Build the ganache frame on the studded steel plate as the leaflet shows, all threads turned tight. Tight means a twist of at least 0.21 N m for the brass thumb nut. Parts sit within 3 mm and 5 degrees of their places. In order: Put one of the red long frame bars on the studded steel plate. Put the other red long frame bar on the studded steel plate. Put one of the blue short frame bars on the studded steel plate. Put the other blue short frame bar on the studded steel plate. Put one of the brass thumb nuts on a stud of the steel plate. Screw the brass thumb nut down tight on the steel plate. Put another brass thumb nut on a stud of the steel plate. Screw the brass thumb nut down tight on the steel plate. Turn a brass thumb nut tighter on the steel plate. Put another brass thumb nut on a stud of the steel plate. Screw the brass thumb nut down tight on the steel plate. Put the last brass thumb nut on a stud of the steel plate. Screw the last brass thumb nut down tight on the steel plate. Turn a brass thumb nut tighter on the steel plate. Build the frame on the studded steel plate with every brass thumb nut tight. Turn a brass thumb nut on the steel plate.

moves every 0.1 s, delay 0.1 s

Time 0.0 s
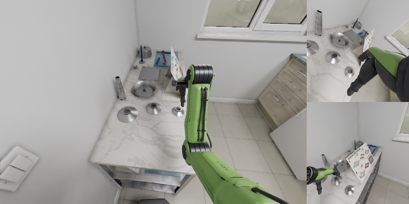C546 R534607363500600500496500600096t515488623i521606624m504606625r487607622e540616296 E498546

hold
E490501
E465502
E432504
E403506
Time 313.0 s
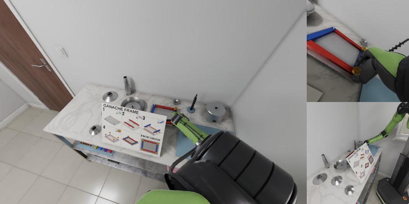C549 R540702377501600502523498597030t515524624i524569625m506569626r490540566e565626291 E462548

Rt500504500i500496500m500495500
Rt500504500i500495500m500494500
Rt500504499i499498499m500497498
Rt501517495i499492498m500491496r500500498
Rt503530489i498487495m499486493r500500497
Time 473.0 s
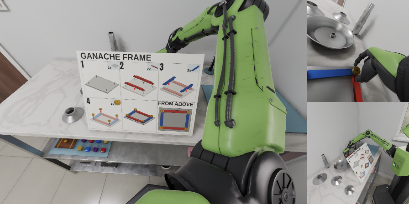C549 R509604411500600500425500566013t501527625i530565626m507545569r490542562e550521336 E462548

Rt506512499i495488497
Rt510513498i492487496
Rt511507499i494491497
hold
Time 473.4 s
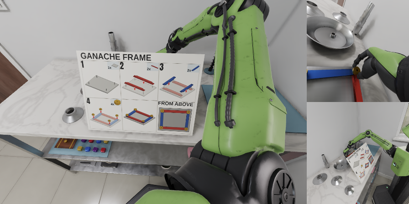C549 R509604410500600500425500566002t501535624i529559625m507545569r490542562e550521336 E462548

Rt511507499i494492497
Rt511508498i493492496
Rt512508497i492491496
Rt513509497i493490496
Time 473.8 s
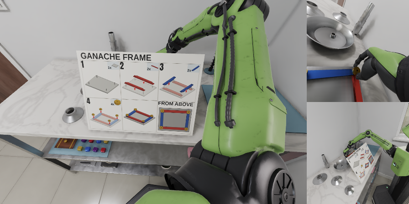C549 R509604410500600500425500566007t505532625i525563626m507545569r490542562e550521336 E462548

Rt512511496i494489496
Rt511512496i496488496
hold
Rt503498500i497500500
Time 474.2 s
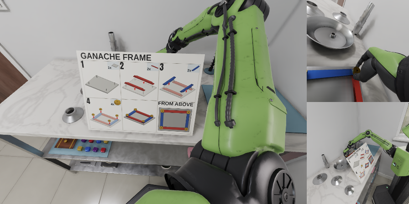C549 R509604410500600500425500566011t515529624i517566626m507545569r490542562e550521336 E462548

Rt501495500i498503500
Rt501495500i499504500
Rt495496500i504502500
Rt488500500i511499500
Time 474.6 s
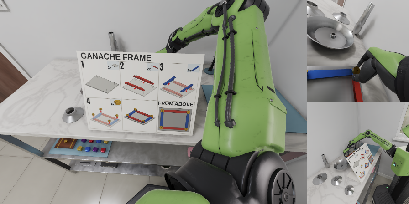C549 R509604411500600500425500566017t517525624i515569626m507545569r490542562e550521336 E462548

Rt483505500i515495500
Rt485508500i514492500
Rt494510500i507491499
Rt503512499i498489498
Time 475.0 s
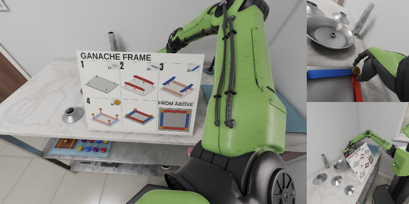C549 R509604411500600500425500566011t499529625i531564626m507545569r490542562e550521336 E462548

Rt510513498i493487496
Rt511508499
Ri494492497
Rt511506499i494492497
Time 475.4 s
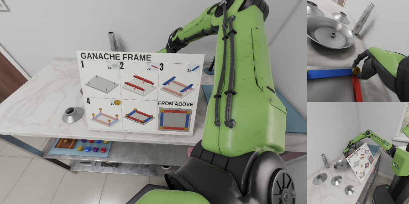C549 R509604411500600500425500566002t502535624i530559625m507545569r490542562e550521336 E462548

Rt511507498i493492496
Rt512508497i493491496
Rt513509497i493491496
Rt513510497i493490496
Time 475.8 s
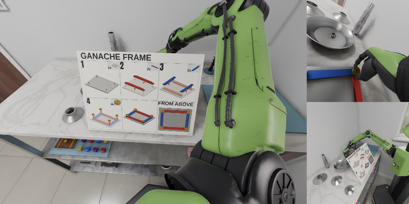C549 R509604410500600500425500566008t506531624i524563625m507545569r490542562e550521336 E462548

Ri494488496
Rt510512496
Rt504499500i497500500
Rt502496500i498502500
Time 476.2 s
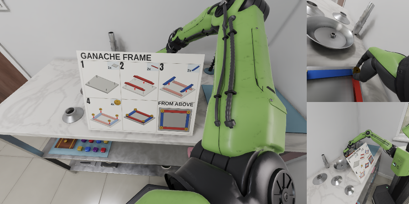C549 R509604410500600500425500566011t515529624i516566625m507545569r490542562e550521336 E462548

Rt501495500i498504500
Rt498496500i501503500
Rt491499500i508500500
Rt485503500i515496500
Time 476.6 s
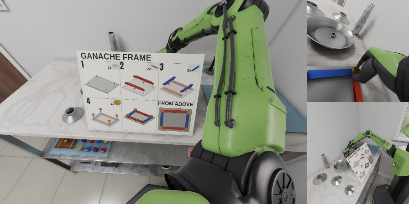C549 R509604411500600500425500566018t516524625i515570626m507545569r490542562e550521336 E462548

Rt484507500i516493500
Rt490509499i510492499
Rt499511499i501490498
Rt507513499i494488497
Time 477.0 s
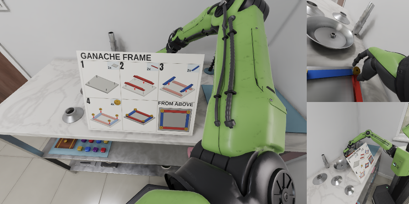C549 R509604411500600500425500566008t499531624i532562625m507545569r490542562e550521336 E462548

Rt510512499i492487497
Rt511507500i494491498
Rt511506499i494492497
Rt512507498i494492496
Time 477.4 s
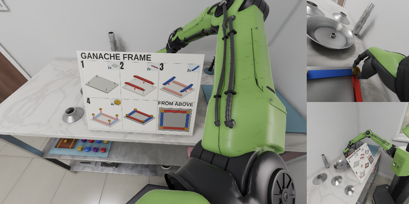C549 R509604411500600500425500566003t502534625i529560626m507545569r490542562e550521336 E462548

Rt512508498i493492496
Rt512509497i493491496
Rt512510497i493490496
Rt512511496i494489496
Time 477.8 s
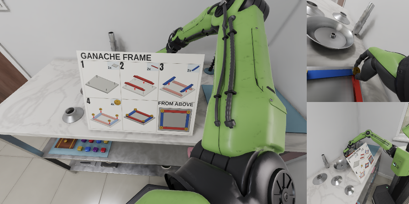C549 R509604411500600500425500566009t508530625i522564626m507545569r490542562e550521336 E462548

Rt510512496
Rt508513496i498487496
Rt503498500i498501500
Rt502495500i499504500
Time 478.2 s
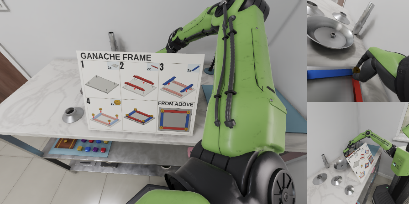C549 R509604411500600500425500566011t516529624i516566625m507545569r490542562e550521336 E462548

Rt500494500
Rt494496500i505502500
Rt487501500i512498500
Rt483506500i516494500
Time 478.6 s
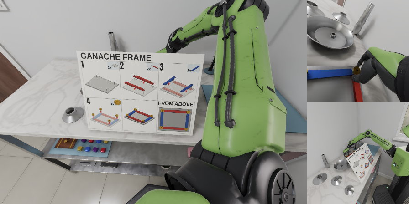C549 R509604411500600500425500566019t514524624i518570626m507545569r490542562e550521336 E462548

Rt486509500i512492500
Rt495510500i504491499
Rt505512499i497489498
Rt510513498i493487496
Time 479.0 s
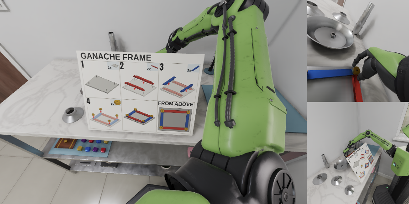C549 R509604411500600500425500566005t499533625i531561625m507545569r490542562e550521336 E462548

Rt511507499i494490497
Ri494491497
Rt511506499i494492497
Rt511507498i493492496
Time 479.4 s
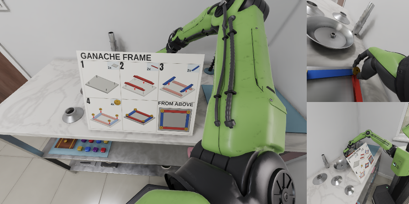C549 R509604411500600500425500566004t503534624i529560625m507545569r490542562e550521336 E462548

Rt512508497i492491496
Rt513509497i493491496
R500500500t512510497i493489496
Rt511512496i495488496
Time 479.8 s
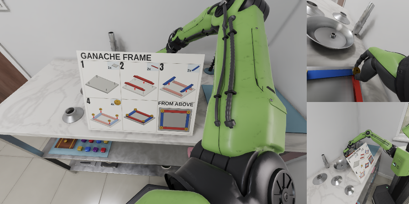C549 R509604410500600500425500566010t509530624i521565626m507545569r490542562e550521336 E462548

Rt509513496
Rt504499500i498500500
Rt502496500i499503500
Rt501495500i499504500
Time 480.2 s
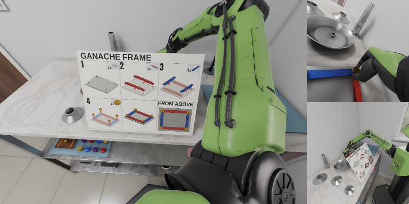C549 R509604410500600500425500566013t516528625i515567626m507545569r490542562e550521336 E462548

Rt497496500i503502500
Rt489499500i509500500
Rt484504500i515495500
Rt484508500i515493500
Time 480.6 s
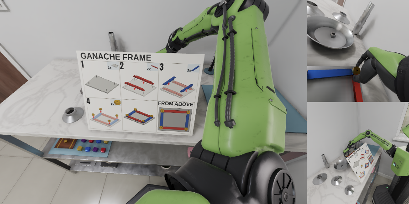C549 R509604411500600500425500566018t510524625i521569626m507545569r490542562e550521336 E462548

Rt491509499i508492499
Rt501511499i499490498
Rt509513499i494487497
Rt510512499i493488497
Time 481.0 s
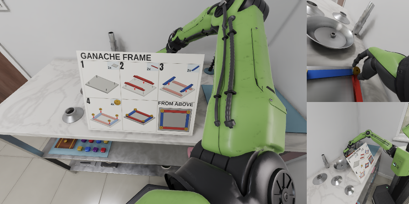C549 R509604411500600500425500566003t500535624i530560625m507545569r490542562e550521336 E462548

Rt510507500i494491498
Rt511506499i494492497
Rt512506498i494492496
Rt512507498i493491496
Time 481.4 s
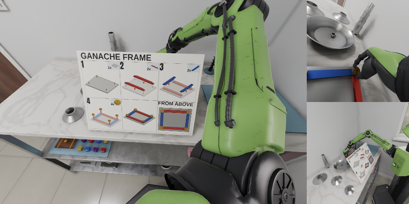C549 R509604411500600500425500566004t503533625i528561626m507545569r490542562e550521336 E462548

Rt513509497i493491496
Rt513510497i493490496
Rt513511496i494489496
Ri495488496
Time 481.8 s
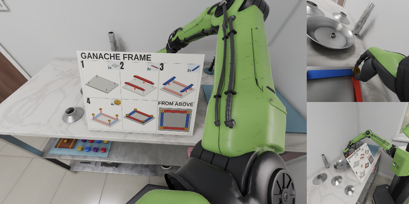C549 R509604410500600500425500566010t509530624i520565626m507545569r490542562e550521336 E462548

hold
Rt505497500i498502500
Rt504494500i499504500
Rt501495500i500504500
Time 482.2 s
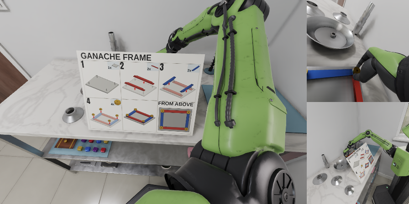C549 R509604410500600500425500566013t515528624i515567626m507545569r490542562e550521336 E462548

Rt493497500i507501500
Rt485502500i513497500
Rt483507500i516493500
Rt488509500i511492499
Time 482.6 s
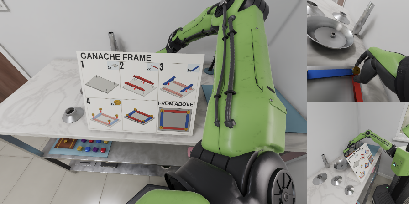C549 R509604411500600500425500566017t507525624i524568626m507545569r490542562e550521336 E462548

Rt498510500i503491499
Rt506512499i495489497
Rt510513499i492487497
Rt511507499i494491497
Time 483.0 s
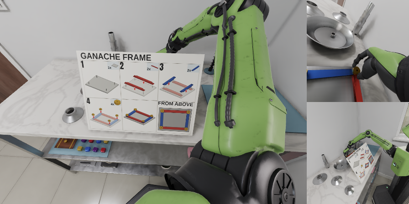C549 R509604411500600500425500566002t501535624i530560625m507545569r490542562e550521336 E462548

Ri495491497
Rt511507499i494492497
Rt512508498i493492496
Rt513508497i492491496
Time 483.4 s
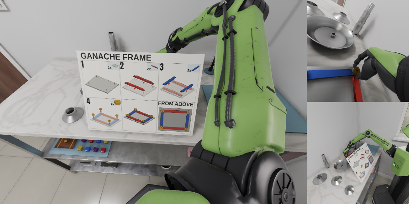C549 R509604411500600500425500566005t503533624i527561626m507545569r490542562e550521336 E462548

Rt514509497i493490496
Rt514510497i493489496
Rt513511497
Rt512512496
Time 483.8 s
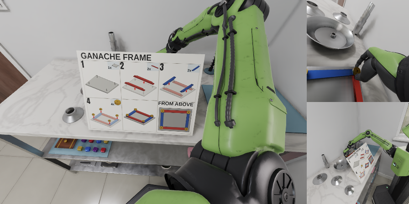C549 R509604410500600500424500566010t508530624i519565626m507545569r490542562e550521336 E462548

Rt508510497i499489497
Rt507503499i498496499
Rt507495501i498503500
Rt507495501i498504500
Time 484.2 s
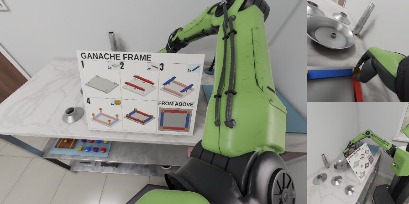C549 R509604410500600500424500565012t513528624i516567626m507545569r490542562e550521336 E462548

Rt502495500
hold
Rt499499500i501501500
Rt499500500i500501500
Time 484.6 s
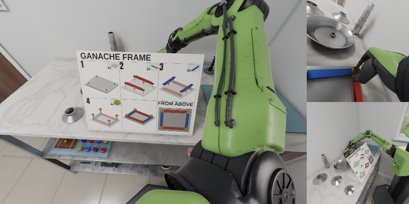C549 R509604411500600500425500566019t517523624i515570626m507545569r490542562e550521336 E462548

Ri500500499m500500501
Rt499500500m499499504r500498504
Rm499500502
Ri500501500
Rt499495501i501506502m500500504
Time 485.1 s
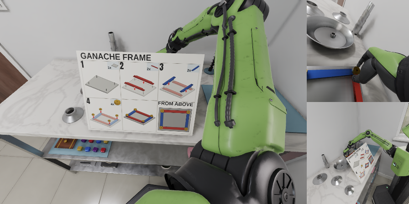C549 R509604411500600500425500566019t516523624i515570625m506544572r490541565e550521336 E462548

Rt499485502i500517503m499501522
Rt500475501i503525501m498529547
Rt501473498i506522499m498556547
Ri507517497m500554530
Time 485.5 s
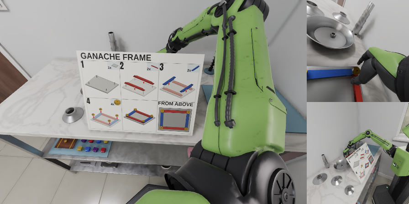C549 R509604411500600500425500566041t515510626i516587628m505546596r490540566e550521336 E462548

Rt500487497i506511497m502534508
Ri503506498m502515500
Rm501508499
Rt500507501i500494501m500496500
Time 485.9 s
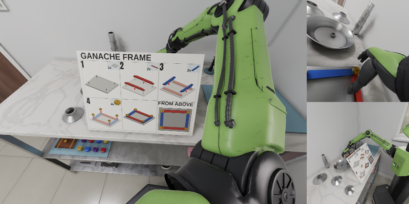C549 R509604411500600500425500566096t515489623i523604624m506601626r490540566e550521336 E462548

R500501500t500517501i500484501m500488500
Rt500516501m500487500
R499501500500500499500t500513500i500487500m500488500
R499501501501499499500t500514500i500488500m500488500
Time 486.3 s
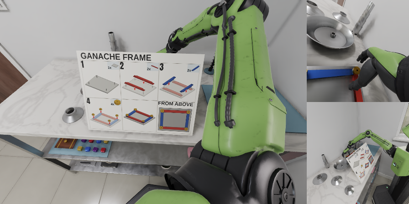C549 R509604411500600500425500566075t515502624i523591625m506594625r490540566e550521336 E462548

R499501501501499499500t500514500i500487500m500488500
R500501500500499499500t500513500i500488500m500488500
R500500500500499499500t500504500i500495500m500489500
R500500500501498499500t500502500i500495500m500495500
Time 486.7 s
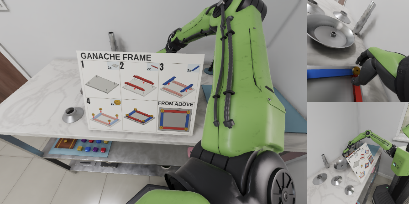C549 R509605411502600501424501565046t515517624i523577625m506580625r490540566e549522337 E462548

Rt500502500m500496500
R499499499500499499500
R499499499500498499500t500503500m500497500
Rm500499500
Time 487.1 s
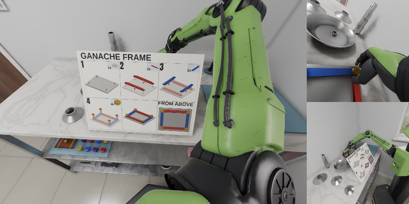C549 R509604411503600501423501563037t515520624i523572625m506573625r490540566e549521337 E462548

R500500500500499499500t500503500i500498500m500498500
R500500500500498499500t499500500i501500500m501500500
R500500500501498499500i500501500
R499500500501498499500t500499500i500501500m500501500
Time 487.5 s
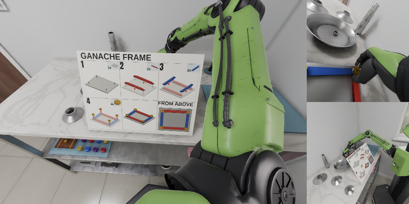C549 R509605411505600502421503561033t515523624i524571625m506571625r490540566e548521337 E462548

R499500500501497498500
hold
R500499500500498499500
hold
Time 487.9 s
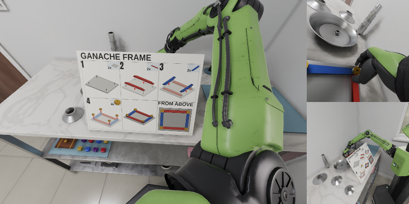C549 R509605411507600503419503558035t515522624i524572625m506572625r490540566e548521337 E462548

hold
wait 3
R499500500
hold
hold
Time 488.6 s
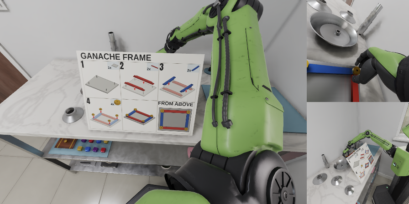C549 R509604411507600503418504558035t515522624i524572625m506572625r490540566e547521337 E462548

hold
Rt500505500i500495500m500495500
hold
Rt500505500m500495500
Rt500504500i500495500m500495500
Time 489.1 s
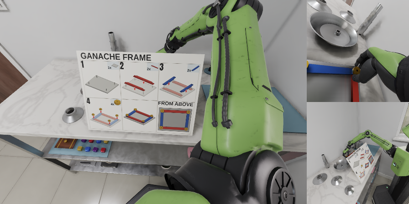C549 R509604411507600503418504558027t515525624i524568625m506568625r490540566e547521337 E462548

Rt500499500i500495500m500495500
Rt500499500i500495500m500495500
Rt500506499i500498500m500498499
Rt502521494i499493497m500493496r500500498
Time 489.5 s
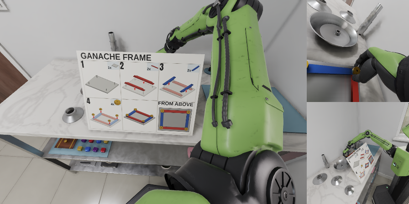C549 R509604411507600503418504558024t515525625i524564626m506564626r490540566e547521337 E462548

Rt503533488i498487495m500488494r500500497
Rt504536485i497484494m499485493
Ri497483494m499484493r500500497
Rt504531488i497485495m499486494r500500497
